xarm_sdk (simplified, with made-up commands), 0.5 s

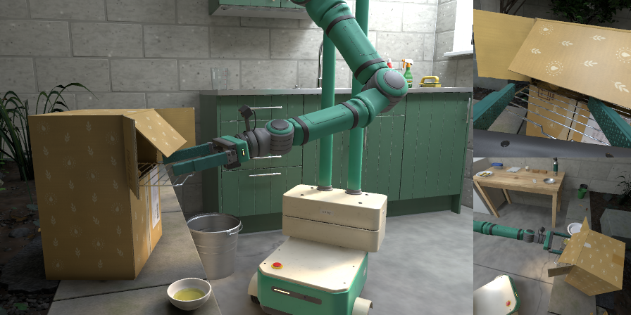R 660 -108 742, 75 -63 -17, -64 -76 0, 128. Camera 1302 432 907, -85 -49 -18, -50 87 -1
arm.set_servo_cartesian([659.8, -108.5, 742.1, -178.9, -80.1, -41.3])
arm.set_gripper_position(850)

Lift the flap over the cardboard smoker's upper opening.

arm.set_servo_cartesian([641.2, -72.8, 800.7, -179.2, -80.1, -40.6])
